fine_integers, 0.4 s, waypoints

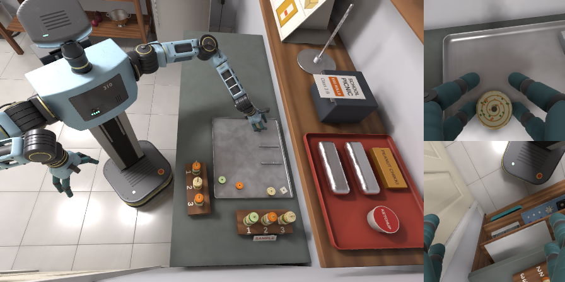R 301 -219 274, 0 0 -100, -39 92 0, 112, tips 19 -66 131, 19 66 131, -19 66 131, -19 -66 131. L 525 614 33, 49 41 -77, 64 -77 0, 29, tips 19 22 131, 19 -23 131, -19 -26 132, -19 26 131. Base. Camera 765 -105 1027, -31 38 -87, 68 73 8
30147,-21872,27351,6233,-30758,-11,11170,1857,-6587,13115,1857,6574,13120,-1857,6575,13119,-1857,-6573,13120,52494,61439,3334,-25901,-9294,-9390,2895,1894,2211,13146,1857,-2304,13094,-1857,-2642,13166,-1857,2642,13144,0,0,0

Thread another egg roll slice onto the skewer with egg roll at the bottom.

30188,-21851,27345,6230,-30743,-15,11170,1857,-6583,13117,1857,6567,13123,-1857,6567,13123,-1857,-6567,13123,52477,60690,7239,-25906,-9291,-9385,2098,1894,1825,13031,1857,-1887,12984,-1857,-1817,13009,-1857,1871,13035,-21,0,3
